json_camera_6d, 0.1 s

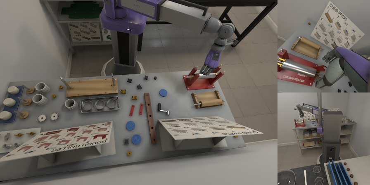R 427 -153 819, -4 22 97, -14 96 -23, 62, tips 15 8 122, 21 85 123, 4 86 123, -12 85 119, -28 86 105. Base. Camera 1705, 7 -43 -90
{"arm": {"position": [0.427, -0.153, 0.819], "rotation": [0.989, 0.147, 0.008, -0.141, 0.963, -0.229], "gripper": 0.062, "thumb": [0.015, 0.008, 0.122], "index": [0.021, 0.085, 0.123], "middle": [0.004, 0.086, 0.123], "ring": [-0.012, 0.085, 0.119], "little": [-0.028, 0.086, 0.105]}, "base": [0.000, 0.000, 0.000]}

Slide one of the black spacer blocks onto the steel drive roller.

{"arm": {"position": [0.363, -0.145, 0.823], "rotation": [0.906, 0.413, -0.099, -0.424, 0.888, -0.178], "gripper": 0.047, "thumb": [0.015, 0.015, 0.122], "index": [0.021, 0.075, 0.123], "middle": [0.004, 0.077, 0.123], "ring": [-0.012, 0.078, 0.119], "little": [-0.028, 0.081, 0.107]}, "base": [0.000, 0.000, 0.000]}
